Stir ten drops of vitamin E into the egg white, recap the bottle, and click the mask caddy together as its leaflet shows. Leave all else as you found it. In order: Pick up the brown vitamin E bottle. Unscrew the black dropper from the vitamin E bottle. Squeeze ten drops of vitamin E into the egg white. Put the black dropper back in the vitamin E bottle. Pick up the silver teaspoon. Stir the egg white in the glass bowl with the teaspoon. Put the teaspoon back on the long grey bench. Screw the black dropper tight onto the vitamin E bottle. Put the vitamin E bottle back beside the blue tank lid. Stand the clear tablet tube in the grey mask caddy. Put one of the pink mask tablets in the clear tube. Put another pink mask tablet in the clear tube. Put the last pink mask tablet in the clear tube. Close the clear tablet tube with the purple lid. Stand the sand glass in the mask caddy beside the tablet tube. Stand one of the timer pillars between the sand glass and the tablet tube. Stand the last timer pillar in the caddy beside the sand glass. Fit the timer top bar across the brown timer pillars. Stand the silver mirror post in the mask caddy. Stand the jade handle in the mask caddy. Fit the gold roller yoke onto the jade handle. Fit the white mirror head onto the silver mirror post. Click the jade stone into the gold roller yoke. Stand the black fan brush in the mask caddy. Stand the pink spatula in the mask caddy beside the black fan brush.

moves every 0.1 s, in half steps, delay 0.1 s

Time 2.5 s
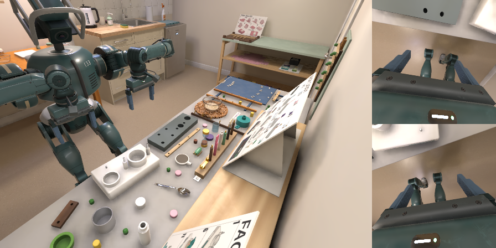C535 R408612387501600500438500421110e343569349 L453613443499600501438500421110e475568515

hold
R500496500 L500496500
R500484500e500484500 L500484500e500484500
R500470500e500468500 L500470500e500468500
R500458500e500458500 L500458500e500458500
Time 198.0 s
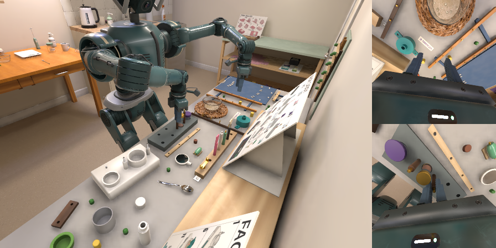C535 R496631440499600500543500410011e467549376 L575612494500600499507501600054e550547565

hold
hold
hold
R500492500
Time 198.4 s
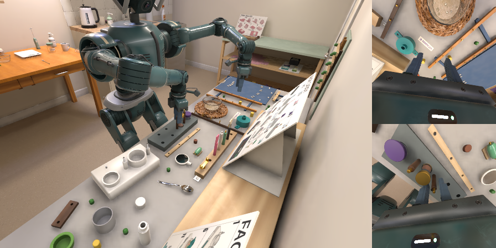C535 R496631440499600499543500410025e467549376 L575612494500600499507501600054e550547565

R500476500
R499456498500500500528
R498434497
R487436482500508500500
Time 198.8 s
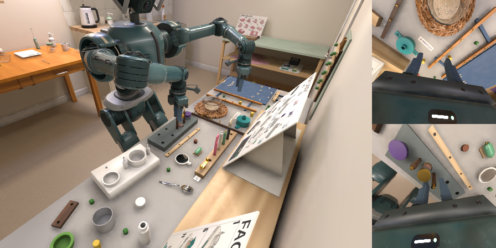C535 R496626440499600500543500410031e466546375 L575612494500600499507501600054e550547565

R466464455500526500500e439474463
R449486433500540500500e415484451
R442494424500544500500e399492449
R442496424500544500500
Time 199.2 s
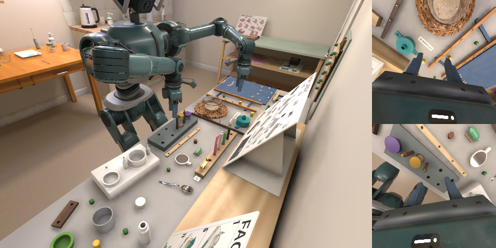C535 R489616431500600500527500404053e453540368 L575612494500600499507501600054e550547565

R442496424498544501500
R445496421498544501500
R451498419498544501500
R452498416498544501500
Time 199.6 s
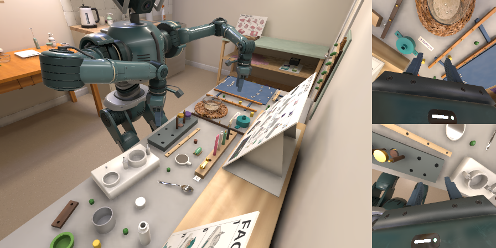C535 R476615414500600500493500400053e427542360 L575612494500600499507501600054e550547565

R449500416498544501500e373528501
R444500420498544501500
R438500424498544501500
R434500427498544501500
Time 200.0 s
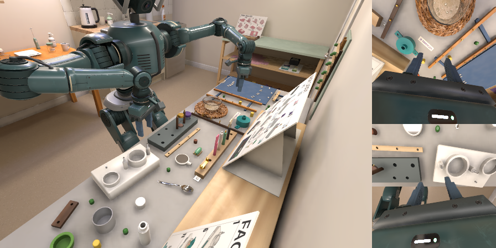C535 R464615396500600500460500408053e399550360 L575612494500600499507501600054e550547565

R434500427498544501500
R439500426498544501500
R439500423498544501500
R441500422498544501500
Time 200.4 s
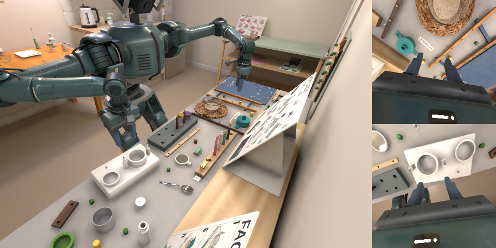C535 R450615380500600501431501427053e375562370 L575612494500600499507501600054e550547565

R442500421498544501500e454536542
R442500421498544501500e463534538
R442500421498544501500e473524531
R442500421498544501500e483516523
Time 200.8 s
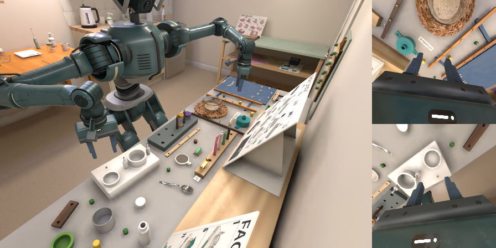C535 R437615363501600500411501454053e364570380 L575612494500600499507501600054e550547565

R442500421498544501500e486512518
R444502422498544501500e491508512
R444500422498544501500e495504506
R445502424498544501500e498498501
